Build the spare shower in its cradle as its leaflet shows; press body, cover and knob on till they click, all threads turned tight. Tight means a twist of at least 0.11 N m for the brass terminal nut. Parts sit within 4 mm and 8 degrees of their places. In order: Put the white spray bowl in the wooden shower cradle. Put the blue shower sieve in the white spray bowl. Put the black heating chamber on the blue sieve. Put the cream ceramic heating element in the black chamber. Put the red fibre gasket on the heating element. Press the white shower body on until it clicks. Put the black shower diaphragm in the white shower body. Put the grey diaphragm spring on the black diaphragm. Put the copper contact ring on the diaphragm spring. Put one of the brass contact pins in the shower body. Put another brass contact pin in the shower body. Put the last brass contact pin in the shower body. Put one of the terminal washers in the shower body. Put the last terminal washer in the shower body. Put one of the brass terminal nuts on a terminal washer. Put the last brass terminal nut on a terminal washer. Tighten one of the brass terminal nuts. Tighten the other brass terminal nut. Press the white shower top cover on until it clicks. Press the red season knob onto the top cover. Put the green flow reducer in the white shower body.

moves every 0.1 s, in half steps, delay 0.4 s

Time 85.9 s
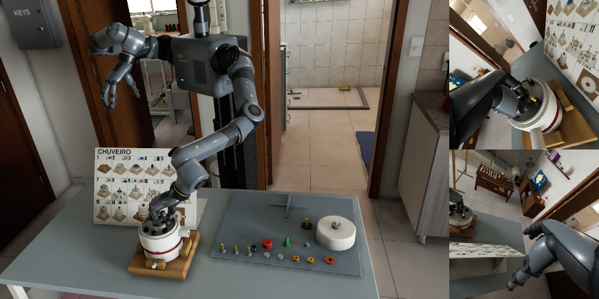C528 R398605554500600501435500424096t517487622i529606623m506607625r482607621e356570641 L438681467493600501600507496000t516459623i524444624m506444624r486457556e510625538

hold
Lt510459474i498525487
hold
L500504500
L500508500
L499514502
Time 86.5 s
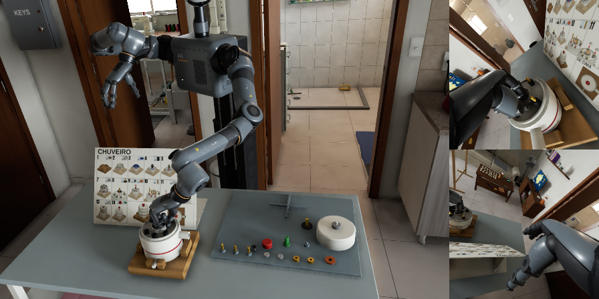C528 R398605554500600501435500424096t517487622i529606623m506607625r482607621e356570641 L438683467493600501600507496000t516459623i524444624m506444624r486457556e509626538

L500520500
L500526500
L500530500
L500534500t508458472i498523488m500523486
L500536500
L500538500
hold
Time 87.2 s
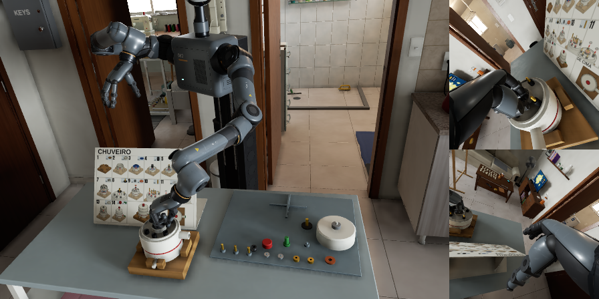C528 R398604555500600500435500424096t517487622i529606623m506607625r482607621e356570640 L438683467492600501600508496000t516459623i524444624m506444624r486457556e508625538

hold
L500528500
L500520500
L500512500
L499506502t506467482i499518492m500518490
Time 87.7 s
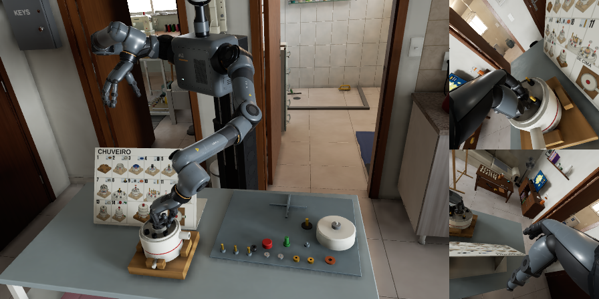C528 R398604555500600500435500424096t517487622i529606623m506607625r482607621e356570640 L438684467492600500600508496000t516459622i524443624m506444625r486457556e508626538

L497502501t502488496i499506498m500507497
L497500501t500501500i500499500m500499500
L499500502i500499500
L499498502t500501500i500498500m500498500
Lt500501500i500498500m500498500
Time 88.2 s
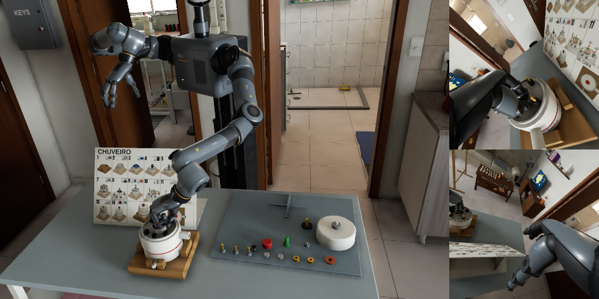C528 R398605554500600501435500424096t517487622i529606623m506607625r482607621e356570641 L438683467493600501600507496000t516459623i524443624m506444625r486457556e509626538

Lt500505500i500495500m500495500r500501502
Lt501506500i500495500r500501505
L500500500t501506500m500498500r500502507
Lt501502501i500500499r500502506
Li500502500r500501505
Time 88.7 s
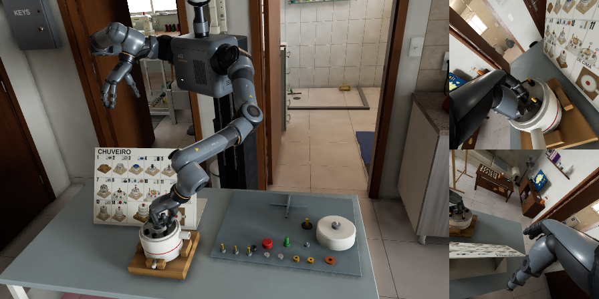C528 R398605554500600501435500424096t517487622i529606623m506607625r482607621e356570641 L437683467493600501600507496006t516463623i525440625m506441625r486457556e509626538

L500496500
L502478501r500500502
L504456502t500503500i500498500m500498500
L512434503t500505500i500496500m500496500r500500501e531478493
L527426507500498500500
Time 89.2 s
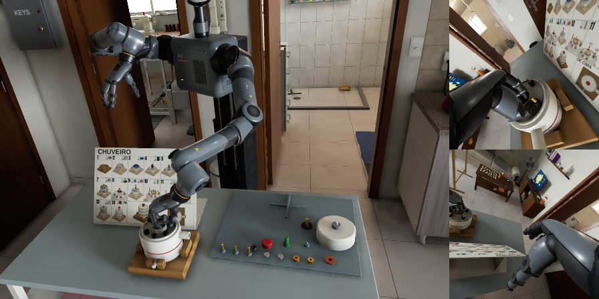C528 R398605554500600501435500424096t517487622i529606623m506607625r482607621e356570641 L437683467493600501600508496014t517468624i525437625m506438625r487460565e509626538

L563454515501490498500
L592490523503482497500
L605514524503480499500
L607522523501482498500
L607524523501482498500
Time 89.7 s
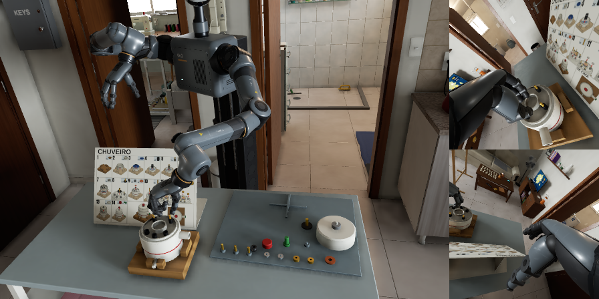C528 R397605554500600501435500424096t517487622i529606623m506607625r482607621e356570641 L442669468493600500600507498022t517472624i525434625m506435625r487460567e516622537

L605524524503482499500
L605524524503482497500
L606524522502482496500
L606524522501482498500e560484555
L607524523501482498500
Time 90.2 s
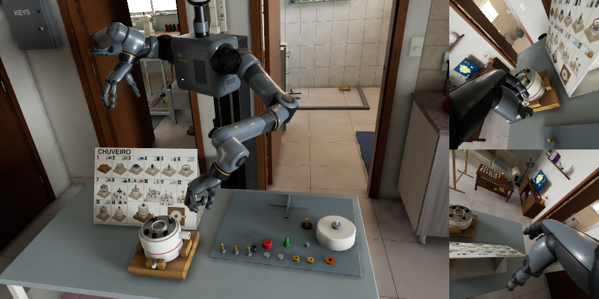C528 R398605554500600501435500424096t517487622i529606623m506607625r482607621e356570640 L471672474494600500599506516022t517473624i525434625m506434625r487460567e542622548

L605524524502482496500
L603524523502482496500
L606522522501482498500
L606522522501482498500
L605524524502480496500
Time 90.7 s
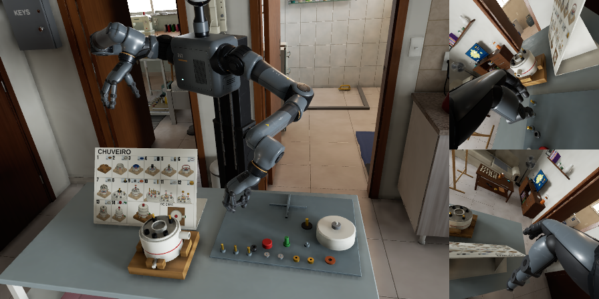C528 R398605554500600501435500424096t517487622i529606623m506607625r482607621e356570641 L500679480496600500594504533022t517473624i525434625m506434625r487460567e560619563

L606524522502480496500
L606524522502482496500
L606524522501482498500e514496534
L601524522501482498500
L591528520502484496500
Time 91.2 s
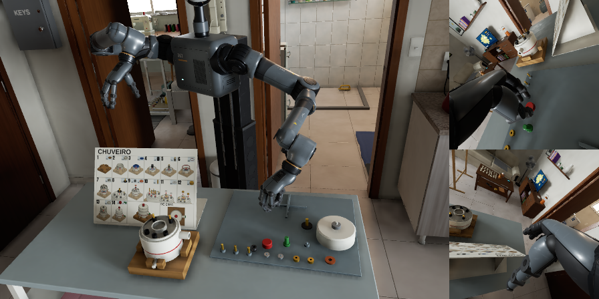C528 R398605554500600501435500424096t517487622i529606623m506607625r482607621e356570641 L529685486498600500587501549022t517473624i525434625m506434625r487460567e569619578

L566540514501488498500
L540550508501492498500
L516544502
L504530500
L500518500
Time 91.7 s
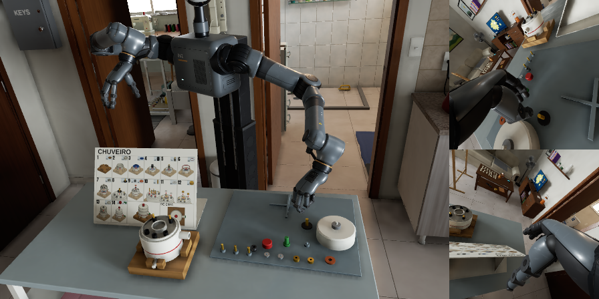C528 R398605554500600501435500424096t517487622i529606623m506607625r482607621e356570641 L556692491500600501578499562023t517473624i525434625m506434625r487460567e572619588

L499510502
L499504502
hold
hold
L492512503
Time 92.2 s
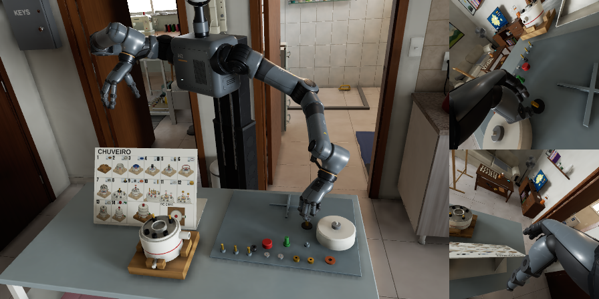C528 R398605554500600501435500424096t517487622i529606623m506607625r482607621e356570641 L559701492501600501577499564023t517473624i525434625m506434625r487460567e569623587

L488526508
L491532505
L497530503
L500520500
hold
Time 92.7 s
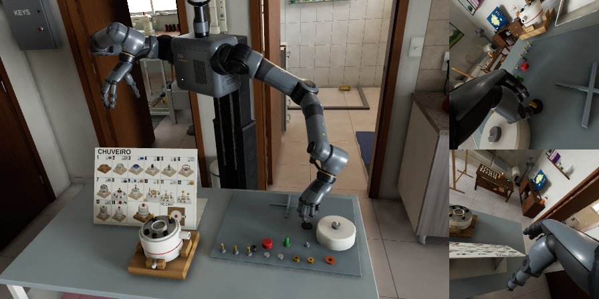C528 R398605554500600501435500424096t517487622i529606623m506607625r482607621e356570641 L558703492501600501577499564023t517473624i525434625m506434625r487460567e569624587

hold
L499498502t500494500i500503500m500504500
Lt500492500i499505500m500506500
Li499506500m500506500
Lt500493500i499506500m500506500
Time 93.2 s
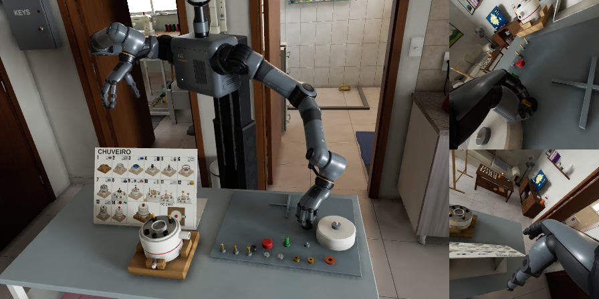C528 R398605554500600501435500424096t517487622i529606623m506607625r482607621e356570641 L558708493501600501577499564023t517473624i525434625m506434625r487460567e567627587

Lt500494500i499506500m500506500
Lt500494500i499506500m500506500
Lt500498499m500506499
Lt501493497i500504498m500503498r500500499
Lt501486495i500506497m500504497r500500497
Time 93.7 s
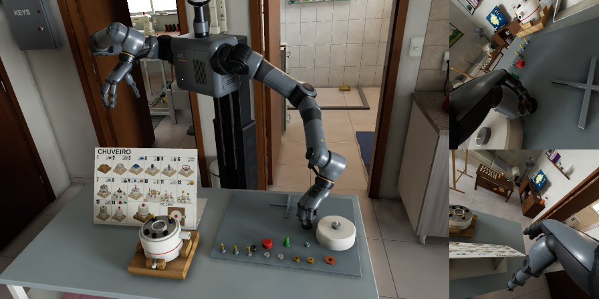C528 R398605554500600501435500424096t517487622i529606623m506607625r482607621e356570641 L558708493501600501577499564006t517464624i525441625m506442625r487460567e567627587

Lt502481493i499507496m500505496
Lt502483494r500500497
L500496500i499509497m500506497r500500497
L498478499r500500497
L494456500i499509497r500500497e518476509
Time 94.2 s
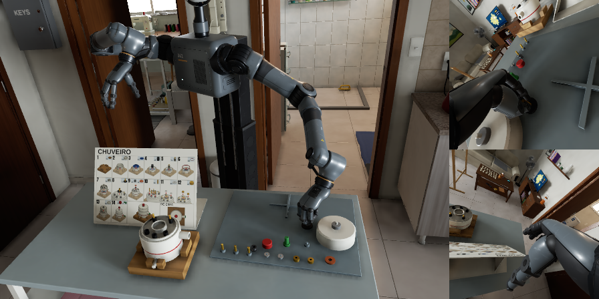C528 R398605554500600501435500424096t517487622i529606623m506607625r482607621e356570641 L558708493501600501577499564000t517461624i524443625m506446624r487460565e567627587

L471444497497500501500e521470513
L444442490495498502500r500499497
L418452484495494502500
L402466481495494502500
L397472481493494501500r500499499
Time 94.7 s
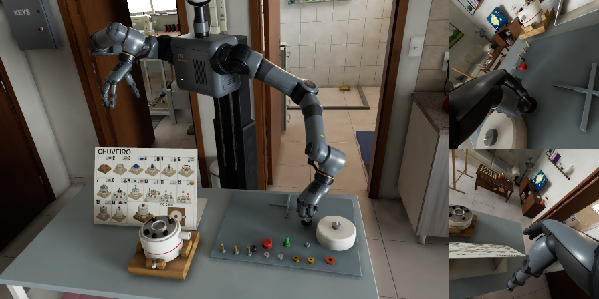C528 R398605554500600501435500424096t517487622i529606623m506607625r482607621e356570641 L556702493501600501577499564000t517459623i524443625m506446624r487460560e569624588

L395472481493494501500
L395470481493494501500
L396470479493494501500
L396472479492494503500
L395472481492494503500
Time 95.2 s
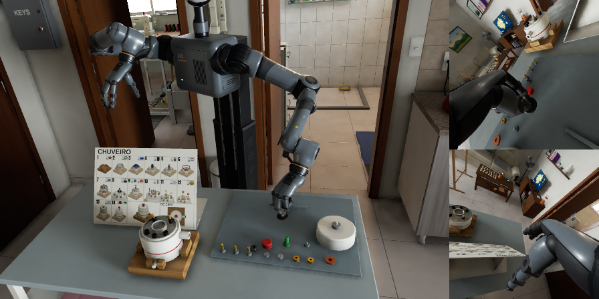C528 R398605554500600501435500424096t517487622i529606623m506607625r482607621e356570641 L532691488500600495573504568000t517459623i524443625m506446624r487458557e571620589

L395472481493494501500
L398470480493494501500
L396470479493494501500
L395472481493494501500
L395470481492494503500
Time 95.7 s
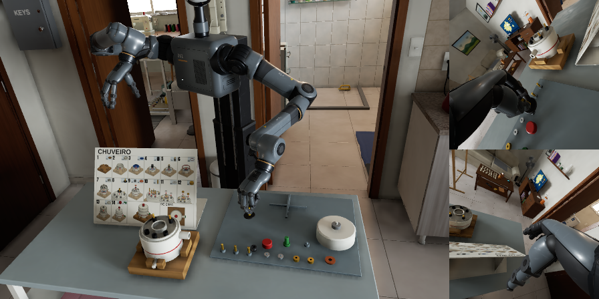C528 R398605554500600501435500424096t517487622i529606623m506607625r482607621e356570641 L503684482498599489570509571000t517459623i524443625m506446624r487458557e567625582

L396470479492494503500
L398472480493494501500
L397472481493494501500
L395472481493494501500
L398472480493494501500
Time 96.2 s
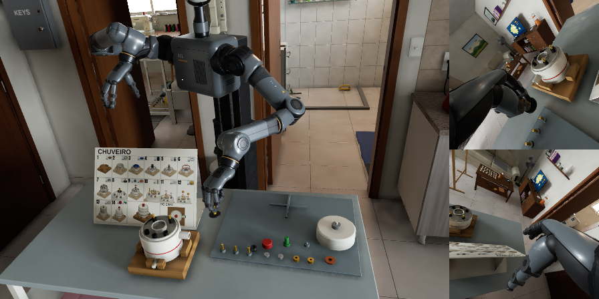C528 R398605554500600501435500424096t517487622i529606623m506607625r482607621e356570641 L475676477498598482565515574000t517459623i524443625m506446624r487458557e553636571

L398472480492494503500
L405478483492494503500
L427502487493496501500
L452528491496498500500
L478534495
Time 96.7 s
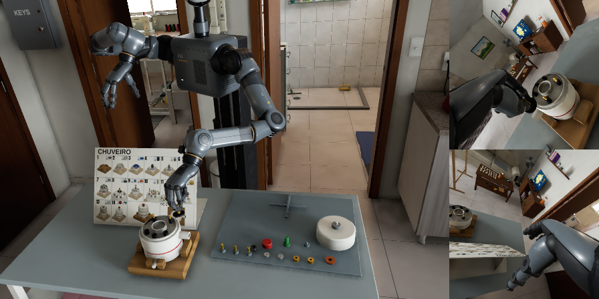C528 R398605554500600501435500424096t517487622i529606623m506607625r482607621e356570640 L446668471498597476561520577000t517459623i524443625m506446624r487458557e532642559

L494528500
L502520501
L502512501
hold
hold
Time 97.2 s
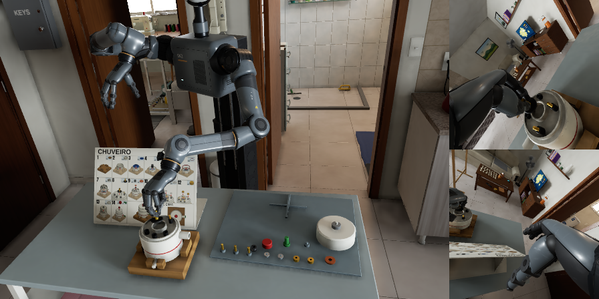C528 R398605554500600501435500424096t517487622i529606623m506607625r482607621e356570641 L432672468498596472558523578000t517459623i524443625m506446624r487458557e517645555

hold
hold
L502500501
L502504501506500502500
L500506500512500503500
L500508500512500503500
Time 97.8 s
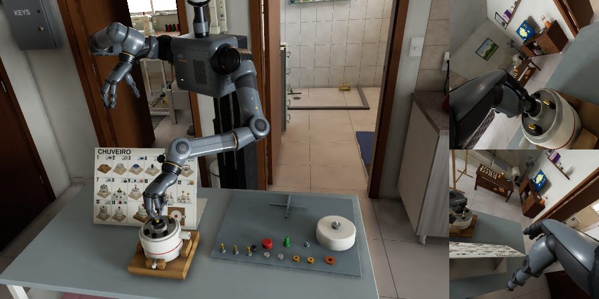C528 R398605554500600501435500424096t517487622i529606623m506607625r482607621e356570641 L432674469498596472558524578000t517459623i524443625m506446624r487458557e517645556

L500508500512502503500
L501506503
L501504503
L501508503504498500500
L501510498508498501500
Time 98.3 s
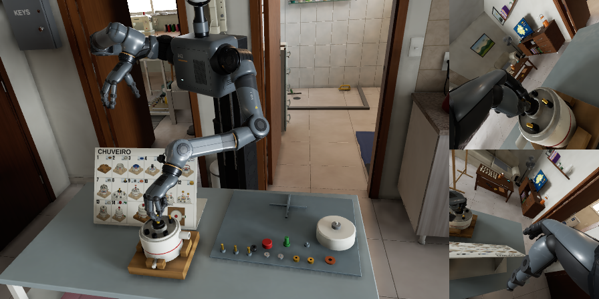C528 R398605554500600501435500424096t517487622i529606623m506607625r482607621e356570641 L432676469496598480558519579000t517459623i524443625m506446624r487458557e516645555

L500508496513500501500
L499506493517500501500
L499506491517500501500
L501504492517500501500
L500506494519500501500
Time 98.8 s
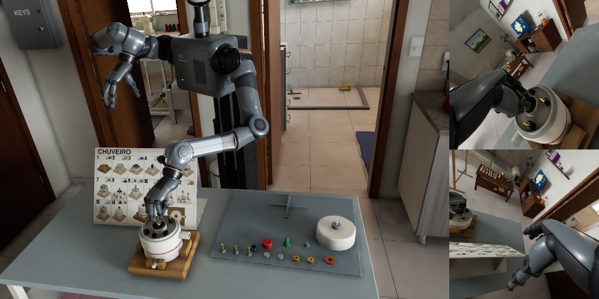C528 R398605554500600501435500424096t517487622i529606623m506607625r482607621e356570641 L432678469495599486558514580000t517459623i524443625m506446624r487458557e516644554

L500504494519500501500
L500502496
L501502498504500500500
hold
hold
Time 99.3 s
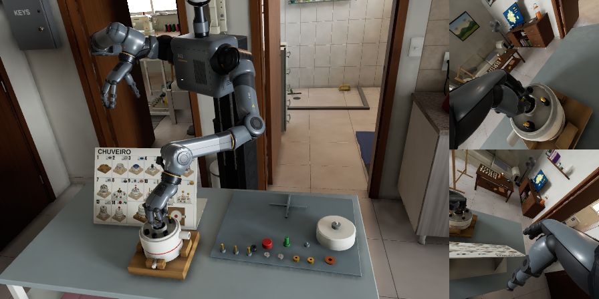C528 R398605554500600501435500424096t517487622i529606623m506607625r482607621e356570641 L432680468495600503558501582000t517459623i524443625m506446624r487458557e512641550

Lm500506497r500499499
Lt501491496i500505498m500503498r500500501
Lt500501499i500499499m500496500r500501505
Lt500509500i501494500m500492501r500501506
Lt500510501i501494500m500491501r500501505
Lt500509501i500495500m500492501r500501505
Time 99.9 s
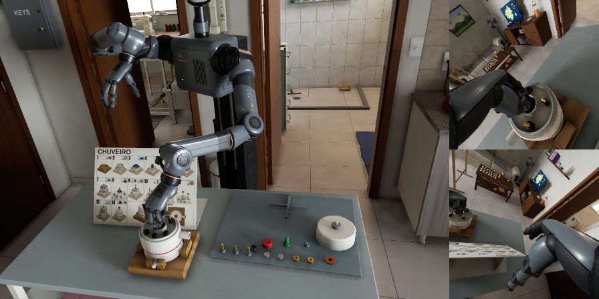C528 R398605554500600501435500424096t517487622i529606623m506607625r482607621e356570641 L432680467495600506558498582000t517459623i524443625m506446624r486457557e510640549

Lt500504500i500498500m500497500r500501504
hold
hold
Lm500501500
hold
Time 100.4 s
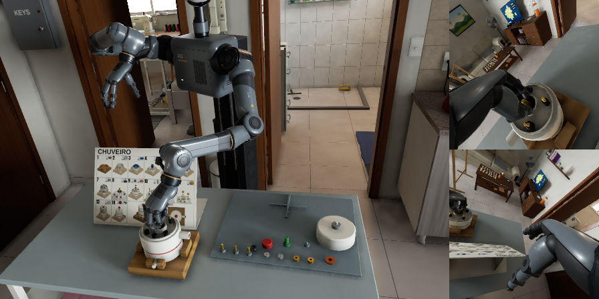C528 R398605554500600501435500424096t517487622i529606623m506607625r482607621e356570641 L432680467495600506558498582016t517469624i525437624m506437624r487460565e510640549

hold
L500478500
L502456501t500504500i500497500m500496500
L514442502500496500500t500507500i501494500m500493500
L529444503500490500500
L551472502499480497500
L571506501500470496500
L581528503501464498500
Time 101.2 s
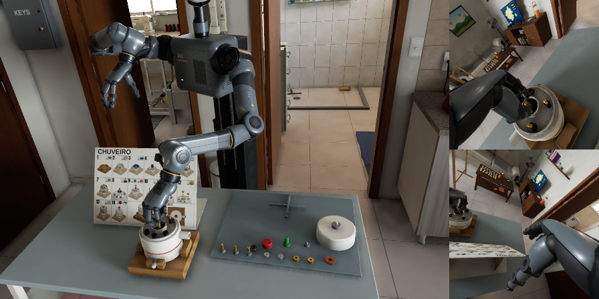C528 R398605554500600501435500424096t517487622i529606623m506607625r482607621e356570641 L432675467495600506558498582018t517471623i525436624m506436624r487460566e511639548

L584534502499462497500
L584536502500464496500
L583536504500464496500
L585536503499464497500
L585536503499464497500
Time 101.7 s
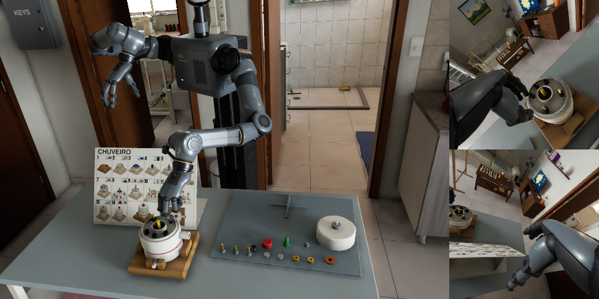C528 R398605554500600501435500424096t517487622i529606623m506607625r482607621e356570641 L447671467495600505539498592030t517477623i526430624m506430624r487460566e520641552

L585536503500464496500
L585536503500464496500
L584536502500464496500
L584536502499464497500
L584536502499464497500e517504522
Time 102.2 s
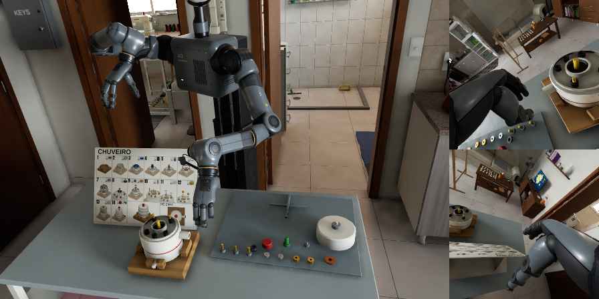C528 R398605554500600501435500424096t517487622i529606623m506607625r482607621e356570641 L470680468496600502506498600030t517477623i526430624m506430624r487460566e529646562

L584536502500464496500
L575536503500466496500
L564540503501468498500
L542546502501480498500
L523548501499492497500
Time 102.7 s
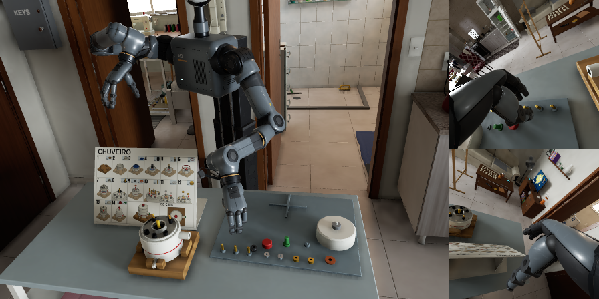C528 R398605554500600501435500424096t517487622i529606623m506607625r482607621e356570641 L494690468499600500471499596030t517477623i526430624m506430624r487460566e534648569

L509540499
L502528501
L500516500
L500510500
hold
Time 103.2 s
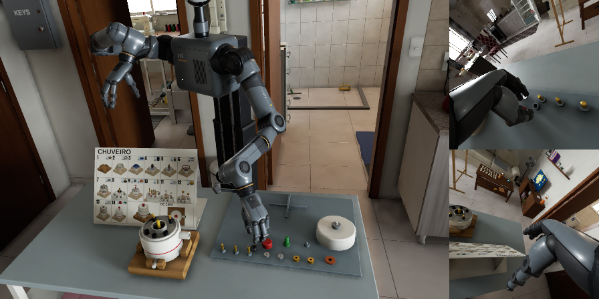C528 R398605554500600501435500424096t517487622i529606623m506607625r482607621e356570641 L508702468501600500451500587030t517477623i526430624m506430624r487460566e534650572

hold
hold
L495512496
L489522491
L490528492
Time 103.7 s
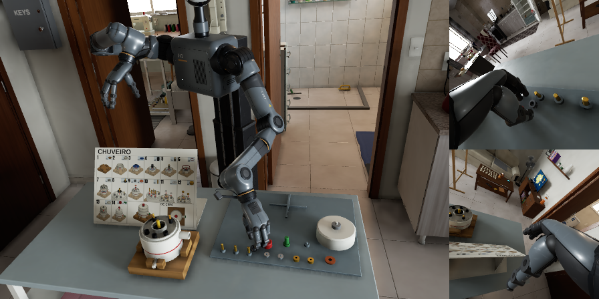C528 R398605554500600501435500424096t517487622i529606623m506607625r482607621e356570641 L509706468501600500451500587030t517477623i526430624m506430624r487460566e533651573

L497526497
L499516502
hold
hold
Lt500498500i500502500m500503500
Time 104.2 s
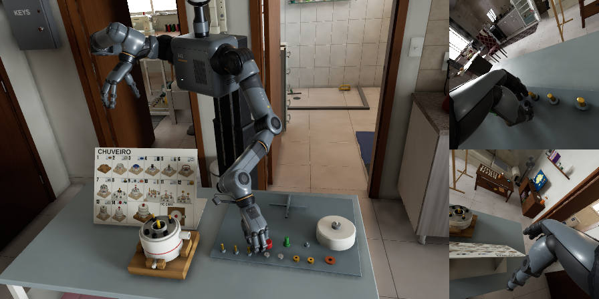C528 R398605554500600501435500424096t517487622i529606623m506607625r482607621e356570641 L507711467501600500451500587030t517477623i526430624m506430624r487460566e530651571

Lt500496500i500504500m500505500
Li500504500m500505500
Lt500496500i500504500m500505500
Li500504500m500505500
Lt500497500i500504500m500505500
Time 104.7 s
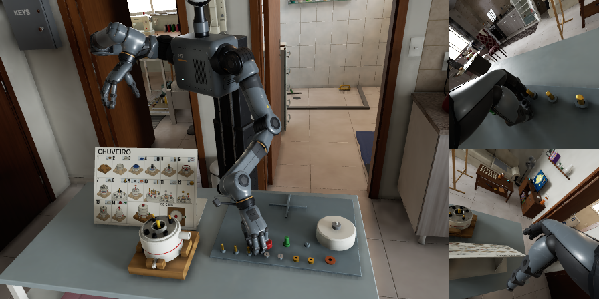C528 R398605554500600501435500424096t517487622i529606623m506607625r482607621e356570641 L507712467501600500451501587028t517476623i525431624m506432625r487460566e530651571

Lt500497500i500504500m500505500
Lt500497500i500505500m500505500
Lt500499500i500505500m500503500
Lt500501500i500505500m500500499
Lt500497500i500501500m500502499
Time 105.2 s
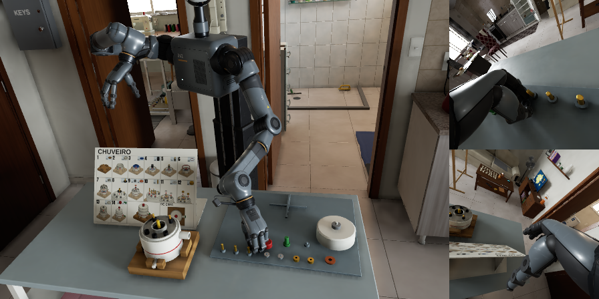C528 R398605554500600501435500424096t517487622i529606623m506607625r482607621e356570641 L507712467501600500451501587016t517471623i525438625m506440625r487460566e530651571

Lt501491498i500502499m500504498r500500498
Lt501487497i500503498m500506498r500500497
Lt501490497m500504498
Li500505498m500506498r500500497
Lr500500497
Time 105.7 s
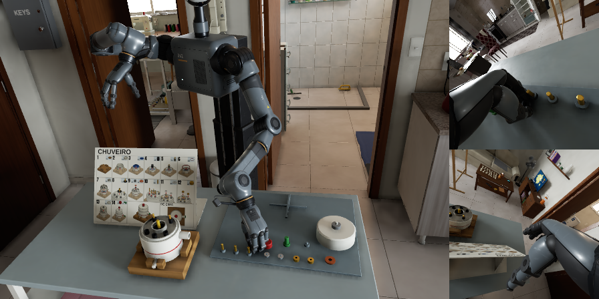C528 R398605554500600501435500424096t517487622i529606623m506607625r482607621e356570641 L507712467501600500451501587013t517471624i525442625m506442624r487460566e530651571

hold
Lm500505498r500500497
hold
L500498500
L500480500r500499498
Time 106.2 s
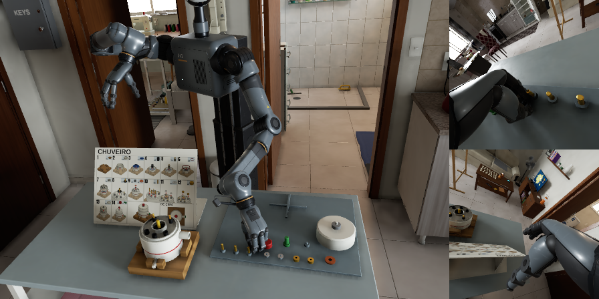C528 R398605554500600501435500424096t517487622i529606623m506607625r482607621e356570641 L507712467501600500451501587011t517469623i525441624m506443625r487460561e530651571

L496458500
L477438499500508500500e514490493
L455430499500516500500r500499499
L431434500500524500500
L411442500502528501500
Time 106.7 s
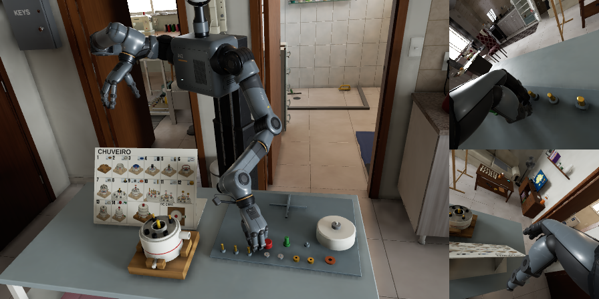C528 R398605554500600501435500424096t517487622i529606623m506607625r482607621e356570641 L507709467501600500451501587011t517469623i525441624m506443625r487459558e530651571

L406446498502530501500
L406446498500532500500
L408448499500532500500
L408448499500530500500
L408446499500530500500
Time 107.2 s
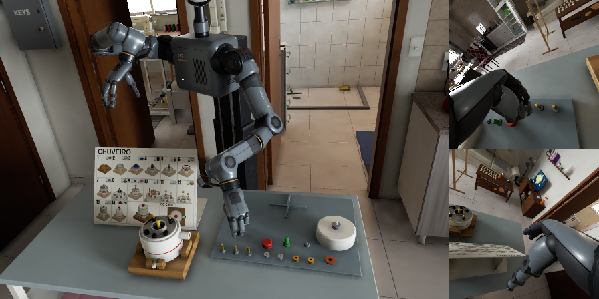C528 R398605554500600501435500424096t517487622i529606623m506607625r482607621e356570641 L490693467501600500468500595011t517469623i525441624m506443625r487458557e530649568

L407446500500532500500e472482463
L407446500499532502500
L408448499499530502500t500490498r500499499
L408448499502530501500
L409450499502530501500
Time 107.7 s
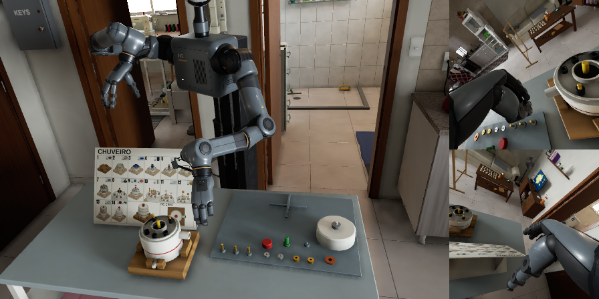C528 R398605554500600501435500424096t517487622i529606623m506607625r482607621e356570641 L465678467501600500497500600011t517469623i525441624m506443625r487458557e523647560

L416464500499530502500
L431486500499526502500
L457516500500514500500
L478540500
L494544500499500502500t500489497m500506498
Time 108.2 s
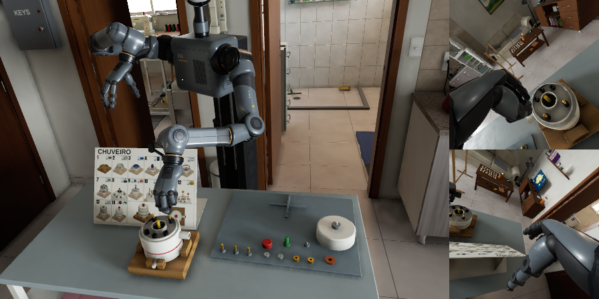C528 R398605554500600501435500424096t517487622i529606623m506607625r482607621e356570641 L439665467501600500526500597011t517469624i525441624m506443625r486457556e511641550

L500532500t500490497m500505498
L502518501
L502510501
hold
hold
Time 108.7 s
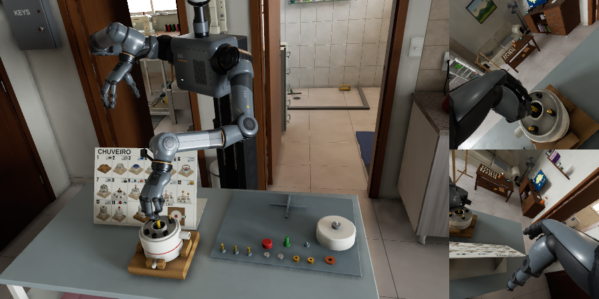C528 R398605554500600501435500424096t517487622i529606623m506607625r482607621e356570641 L431671467501600500535500594011t517469624i525441624m506443625r486457556e505640549

hold
Le513488490
L497498501e530470475
Le538458466
Le538452466
L500500500t501489497m500507497e535448467
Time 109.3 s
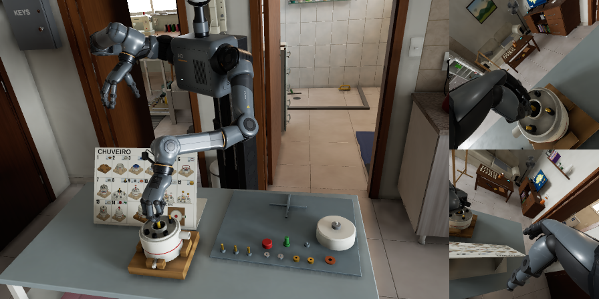C528 R398605554500600501435500424096t517487622i529606623m506607625r482607621e356570641 L431673467500600500535500594011t517469623i525441624m506442625r486457556e505641549

L499500502t502487497i500506499e530444469
Lt501491498i500504499m500506498e525444471
L502500501500502500500e518450477
Lt501489497i500506498m500507497e510472487
Lt501491497i500505498m500506497
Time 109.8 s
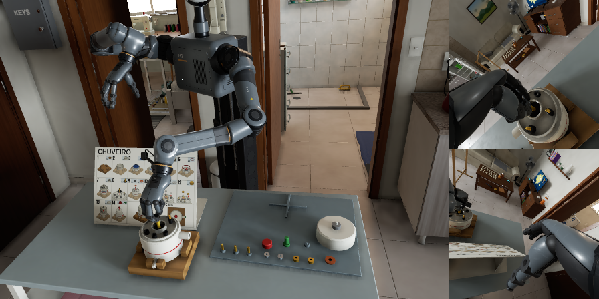C528 R398605554500600501435500424096t517487622i529606623m506607625r482607621e356570641 L431673467501600499534500594011t517469623i525441624m506443625r486457556e516627539

L499500502502500501500
Li500504499
Lm500505498
L500500500
L501504498
